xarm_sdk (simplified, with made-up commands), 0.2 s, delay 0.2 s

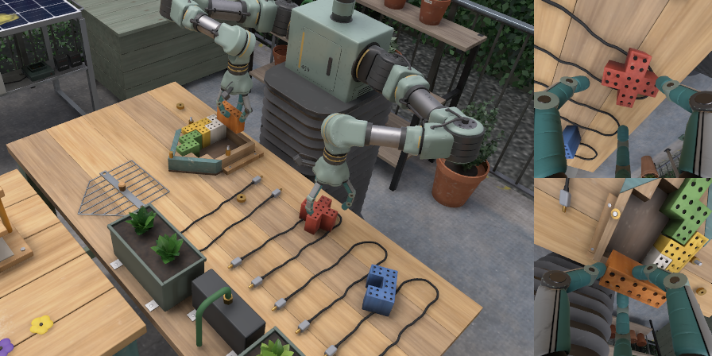R 361 -81 154, 0 -1 -100, -3 -100 1, 39, tips 0 -33 146, 20 11 146, -24 13 147. L 385 326 106, 0 -1 -100, -47 -88 1, 96, tips 0 56 147, 49 -29 147, -48 -28 146. Base. Camera 1223 887 1053, -55 -51 -67, -73 68 8
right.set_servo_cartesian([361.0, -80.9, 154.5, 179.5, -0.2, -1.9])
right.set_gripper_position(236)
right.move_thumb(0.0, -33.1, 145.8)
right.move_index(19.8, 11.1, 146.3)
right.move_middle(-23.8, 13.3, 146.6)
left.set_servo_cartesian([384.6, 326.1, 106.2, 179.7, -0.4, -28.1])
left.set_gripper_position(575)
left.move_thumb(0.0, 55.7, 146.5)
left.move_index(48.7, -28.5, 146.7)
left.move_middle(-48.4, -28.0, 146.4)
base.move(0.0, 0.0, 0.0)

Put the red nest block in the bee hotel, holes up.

right.set_servo_cartesian([353.9, -72.1, 140.0, 179.8, 0.1, 0.1])
right.set_gripper_position(148)
right.move_thumb(0.0, -29.1, 144.8)
right.move_index(7.4, 7.7, 141.3)
right.move_middle(-9.8, 9.3, 141.6)
left.set_servo_cartesian([384.5, 326.0, 103.3, 179.9, -0.3, -28.2])
left.move_thumb(0.0, 55.8, 146.4)
left.move_index(49.2, -28.6, 146.7)
left.move_middle(-49.0, -27.9, 146.1)
